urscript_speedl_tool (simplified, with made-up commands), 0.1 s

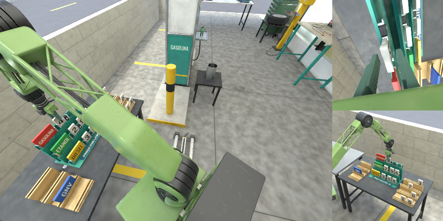R -732 709 546, 0 100 0, 98 0 -21, 34. Base. Camera 966, 0 75 66, 100 0 0

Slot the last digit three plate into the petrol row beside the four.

speedl(in_tool([0.117, 0.009, -0.082, 0.00, 0.00, 0.00]), a=5)
rq_move(172)
set_base([0.000, 0.000, 0.00])
